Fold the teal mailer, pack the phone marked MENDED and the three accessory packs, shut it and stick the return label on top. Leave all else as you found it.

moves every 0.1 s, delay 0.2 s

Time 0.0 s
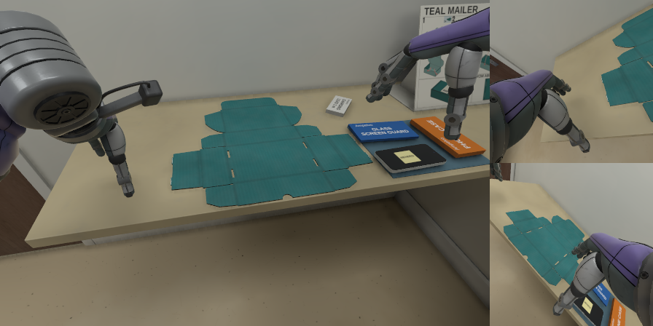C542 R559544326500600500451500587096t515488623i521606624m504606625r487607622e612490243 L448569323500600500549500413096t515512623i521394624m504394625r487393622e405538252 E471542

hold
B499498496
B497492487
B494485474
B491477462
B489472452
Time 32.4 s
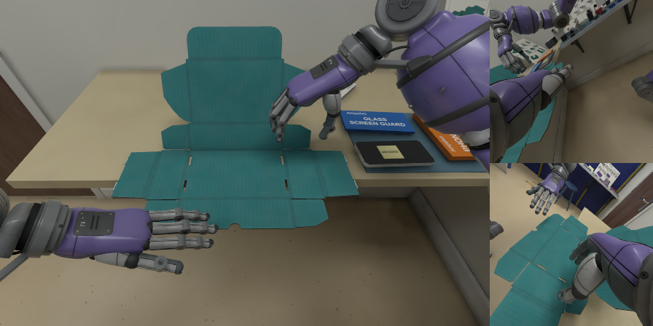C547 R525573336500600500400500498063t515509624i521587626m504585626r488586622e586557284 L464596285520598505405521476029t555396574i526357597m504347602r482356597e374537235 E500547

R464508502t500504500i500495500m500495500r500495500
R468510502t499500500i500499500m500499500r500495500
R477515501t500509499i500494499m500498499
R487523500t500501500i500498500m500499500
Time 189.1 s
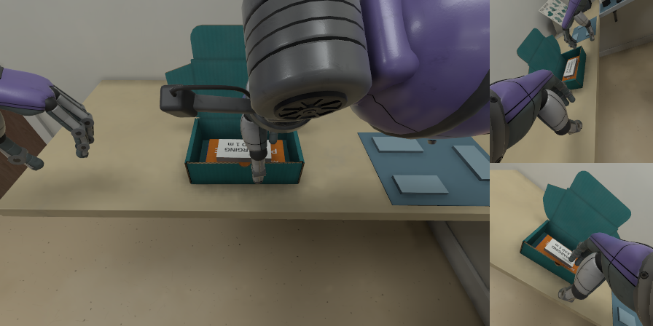C547 R504564313500600500499500600059t515510625i521584625m504583625r487584621e580524293 L435559308500600500413500450040t515480624i521426625m504426625r487425621e377542243 E500547

R517494511500481500500t500500499r500499500 L522488532500519500500t500502500i500498500m500498500r500498500
R516494510500481500500t500505500i500497500m500499500 L521488531500518500500i500498500
R515493510500481500500t500501500i500499500 L521488531501518500500t500502500i500498500m500498500r500498500
R516493510500481500500 L521488530501518500500e532487539
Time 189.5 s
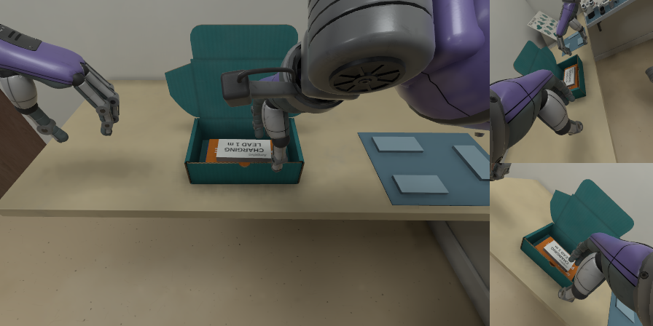C547 R510562316500600500476500597058t515510624i521583625m504583625r487584621e591525287 L443555319500600500404500470044t515483624i521424625m504424625r487423621e388548263 E500547

R516493510500481500500t500499500m500499500 L520489529502518499500e527480532
R516493510500482501500 L514491526505516497500e521483523
R516493510500481500500t500501500i500499500r500499500 L509493524507515495500t500499500m500501500r501501500
R515493510500481500500t500501500i500499500 L504495520509514493500
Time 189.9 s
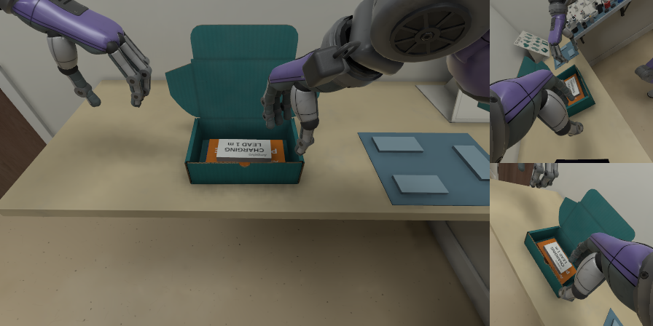C547 R517558321500600500447500585055t515512624i521582625m504582625r487583621e602527278 L452549333502600501400502499048t515485624i521422625m504422625r487421621e403542282 E500547

R516493510500481500500e508498491 L502497517510513491500m500501500r500502500
R516493510500481500500m500499500 L499498515511511490500t501495500i500503500m500501500
R516493510500481500500m500499500r500499500 L498499514511511490500t500498500i500502500m500502500
R516494511500481500500 L497500513511510490500t500496500i500503500r500501500
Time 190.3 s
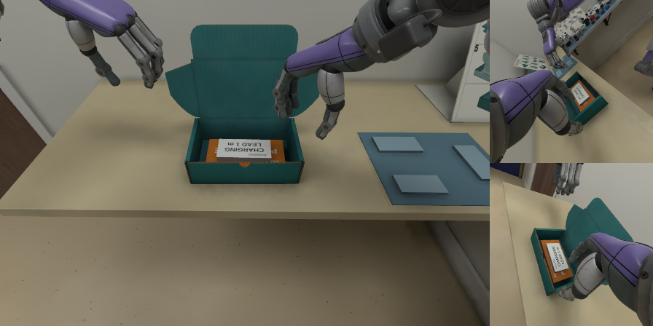C547 R524556325500600500427500568054t515513624i521581625m504582625r487582621e605527274 L454547341514598512403511520046t515484624i521422625m504423625r488423621e408541286 E500547

R516494511500481500500 L496500513511510489500t500499500m500502500r500502500
R515493510500481500500 L496500512511510489500t500497500i500502500m500501500
R515493510500481500500r500499500 L495500512511510489500t500499500m500502500r500502500
R516493511500481500500t500505500i500497500m500498500 L495501511511509489500t500496500i500503500m500501500
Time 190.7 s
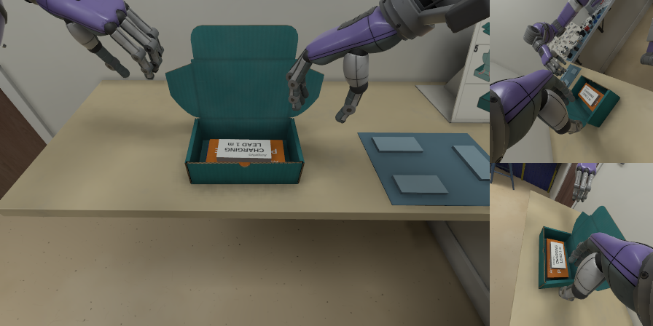C547 R529553329500600500413500549053t515513624i521581625m504581625r487581621e606528274 L454547346529593522408520534040t515480624i521425625m504425625r487424621e409543286 E500547

R515494510501481500500t500501500i500499500 L496501511511509489500t500499500i500502500m500502500r500502500
R515494510502481500500t500504500i500497500 L496501512510510489500t500497500i500502500m500501500
R514494511503482501500t500501500i500499500r500499500 L496501512510509490500t500501500i501500500m500501500
R514494512504482503500t500499500 L497501507507506494500i500499500m500501500
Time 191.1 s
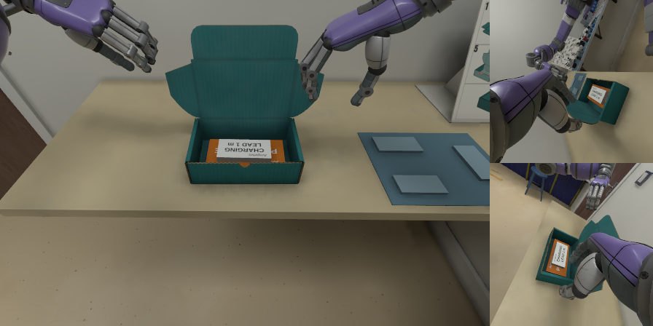C547 R536550333499600500403499523049t515515624i521579625m504580625r487581621e603529277 L453547351547583531418528550036t515477624i521428625m504426625r487426621e411543287 E500547

R512496512505483504500t500499500r500498500 L499501502i500499500
R511496512507484506500m500499500e495500504 Lt500501500
R509497512509485507500t500502500i500499500m500498500r500498500
R509498512510486508500t500504500i500497500m500499500
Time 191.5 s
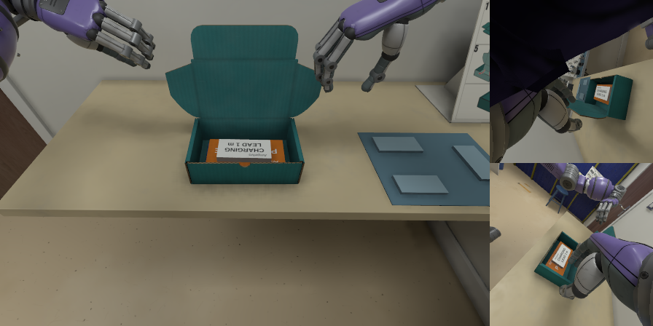C547 R541548338494600505400494497049t515515624i521578625m504579625r487580621e600529280 L452547355558574534426530560036t515478624i521427625m504428625r487427621e414542290 E500547

R508499512510487509500t500502500i500498500m500498500r500498500
R507500513511488510500t500504500i500498500
R505500512511489510500t501508499i500495500m500496500r500497500
R505500512511490511500t500501500i500499500m500499500r500498500
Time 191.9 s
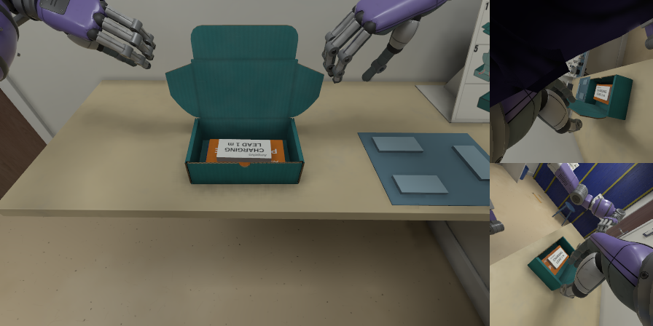C547 R544547343481597516404485476044t515518624i521576625m504578625r487578621e598531282 L452547355557575534426530560036t515478624i521427625m504428625r487427621e414542290 E500547

R505500512511490511500t500505499i500496499m500498499r500498500
R505501512511490511500t499498500i500501500m500499500
R504502512511490511500t500499500i500499500m500498500r500498500
R504501513512490512500t500501500i500499500m500500501
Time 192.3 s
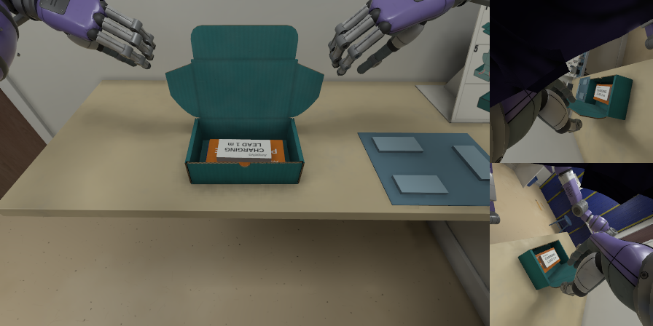C547 R546547349461588527414475456036t515523624i521572625m504574625r487575621e595534284 L452547355557575534426530560036t515478624i521427625m504428625r487427621e414542290 E500547

R504501512511491511500t500499500i500499500m500499500
R503501508507494507500t500503500i500499500
Rt500499500i500501500
Rm500499500
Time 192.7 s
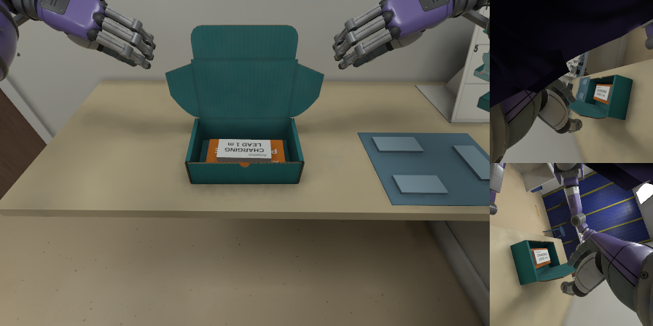C547 R547547354445576533424470442035t515523624i521572625m504574625r487573621e591536286 L452547355557575534426530560036t515478624i521427625m504428625r487427621e414542290 E500547

hold
hold
hold
hold
R500500501
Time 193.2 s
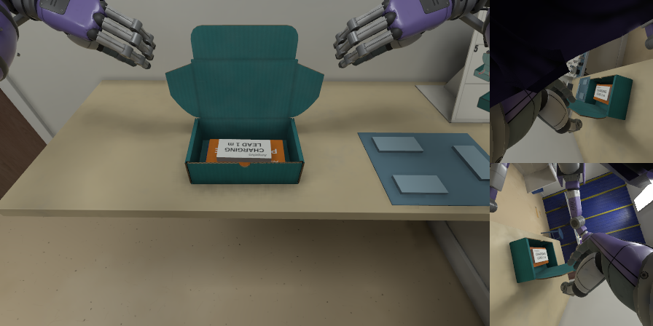C547 R547547355442575534426470440036t515522624i521573625m504572625r487573621e590536287 L452547355557575534426530560036t515478624i521427625m504428625r487427621e414542290 E500547

hold
hold
hold
R495501501502496494500 L505500501502504505500
R490502502505493488500 L510501502505507511500
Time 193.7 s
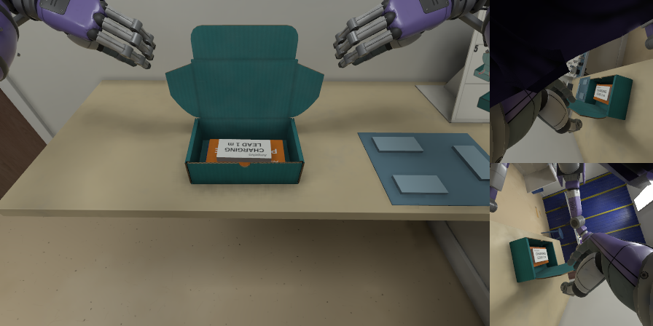C547 R547547355443575534426470440036t515522624i521573625m504572625r487573621e590535287 L452547355557575534426530560036t515478624i521427625m504428625r487427621e414542290 E500547

R487502503507491486500 L513501503507509514500
R487502502507491486500 L512502503506509515500
R487501502506491486500 L513502503506509515500e512482507
R487502502506491485500 L513502502506509515500e509482505
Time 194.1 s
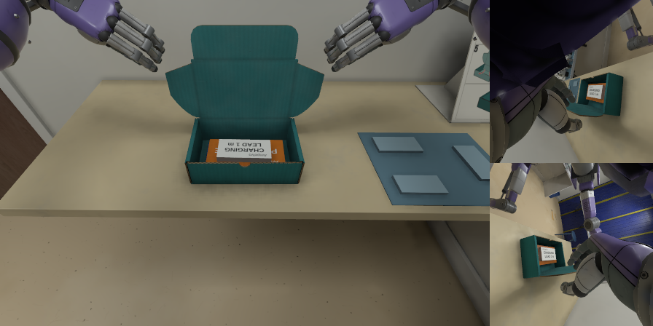C547 R543548356452581534430488430036t515522624i521573625m504572625r487573621e584531291 L456548356548581534430512570036t515478624i521427625m504428625r487427621e419536293 E500547

R487503503506491485500 L513503502506509514500e509484504
R485505502506491486500 L514505502506509513500e510487505
R484511502505493490500 L516511502505507510500e508496503
R483519501503496493500 L517518501503504507500
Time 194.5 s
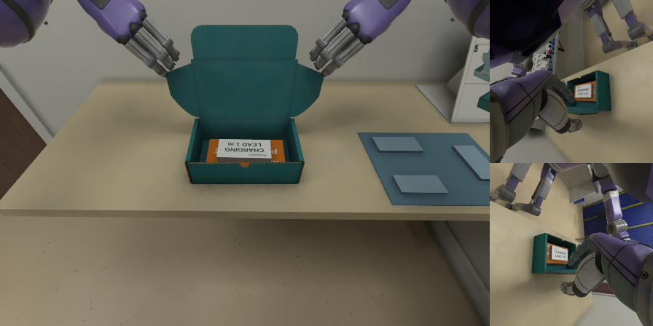C547 R538549357465587536439508421036t515522624i521573625m504572625r487573621e578526294 L461549357535587536439492579036t515478624i521427625m504428625r487427621e423530295 E500547

R484522501 L515523501501502503500
R486522500t500502500i500498500m500498500r500498500e500510501 L514522501500500501500t500498500i500502500m500502500r500502500
R491514499496506502500t500503500i500499500m500499500e504508498 L510514499496494498500t500495500i500503500m500501500
R495506497493511505500t501510498i500495499m500497499r500496500 L505506496493489496500t500498500m500502500
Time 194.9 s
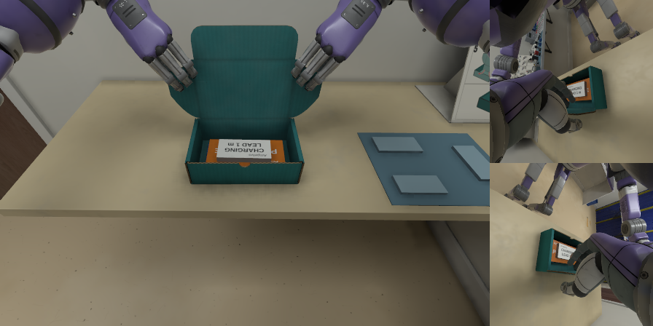C547 R532557357469588537443514419036t515522624i521573625m504572625r487573621e576528295 L467557357531588537443486581036t515478624i521427625m504428625r487427621e425532295 E500547

R498501495491514506500t500502500i500497500m500497500 L502501495491486494500t500496499i500503499r500503500
R498501495490514506500t500505500i500497500m500498500r500496500 L501501495490485494500t501489497i500507498m500504499r500507500
R498501495490515506500t501512497i500493499m500496499 L502502495490485494500t502480494i500511497m500506498
R497501495490515505500t501517496i500490498m500495499 L503502495490485495500t503476492i499512497m500507498
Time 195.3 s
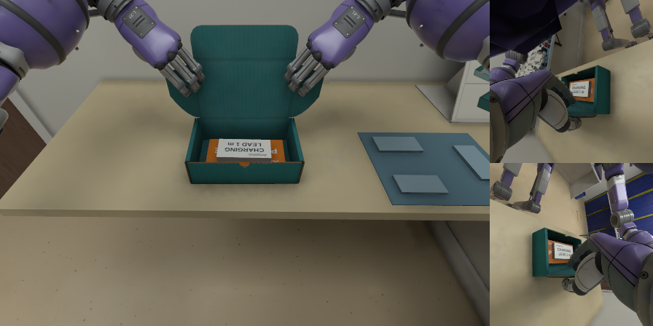C547 R530559356470589533430503428026t516527623i521569625m504569625r487569621e578532294 L469559356530589533430497572029t515474624i521431625m504430625r487430621e424537295 E500547

R496501495490515504500t502517495i500491498m500495499r500497499 L504500495490486495500t502483495i500507499m500504499
R495500495490514504500t501509497i500497499 L505499495490485495500t501486495i500504499m500502499r500504499
R495499495490514505500t500510496i500498499 L506498495490485496500t501488495i500503499m500502499r500504499
R495498495489514505500t500510496i500498499m500498499r500498500 L506498495490486496500t501488494i500504498r500504499e490506494
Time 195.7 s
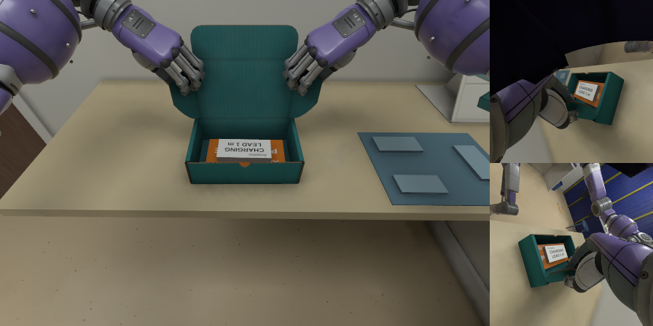C547 R529560354470592526417489445009t517538622i521559623m504564624r487568621e583535291 L470560353530592526417512555004t517459620i521443622m504437623r487434622e420541292 E500547

R494498495489515504500t501513495i500496499m500498499r500497500e511503493 L506498495490486496500t500492496i500502499
R493498496490515503500t501514494i499495499m500497499 L506498496490485496500t501490495i500504498
R492497496491515503500r500497499 L507497497490485497500
R492497497491515503500t502516493i499491497m500494499r500498500 L508497497490485497500t502484494i499510497m500506500
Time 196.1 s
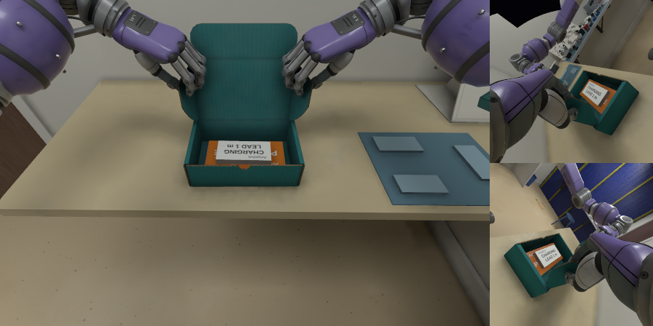C547 R527559351470594518408476469002t516542620i521556622m504561623r488565621e588538288 L472559351531593518408524531001t517457619i521443622m504439622r488438620e415545289 E500547

R492497497491515503500t502516493i500490496m500494499 L508497497491485497500r500499501
R492497498491515503500t503517492i500489496 L508498497491485497500t503483493i500511497
R494498498494509502500t503519492i500489496m500497500 L506498498494491498500t503481491i500513495m500504499
Rt504520491i500488496m500497500 Lt504480491i500514495
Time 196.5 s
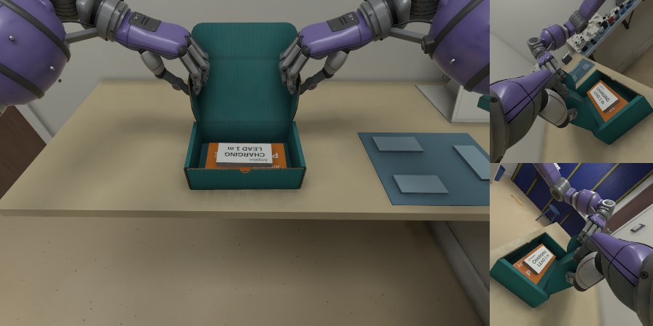C547 R524558350469594512405470493000t515542620i520556623m504556622r488560620e591540286 L475558350531594512405530507000t516457621i520444623m504443623r488441620e412547287 E500547

Rt505521491 L503499500500500500500
R498499500500500500500t505522490i500486495m500496499r499503502 Lt504479490i500514494m500503499r499496502
Ri500486494m500495499 Lt504478489i499515493m500504499
Rt505523489i500485493 Lt505478489
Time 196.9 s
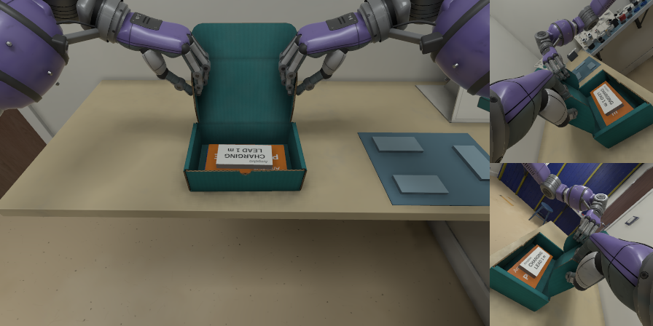C547 R524558350469594511405469496000t515543621i520556624m504555623r489560620e592540285 L475558349531594511405531503000t516457621i521444624m504444623r489441620e411548286 E500547

Rm501495498
hold
hold
R498502493508499500500 L501503494507501500500
R498506487515499500500 L501506487515501500500
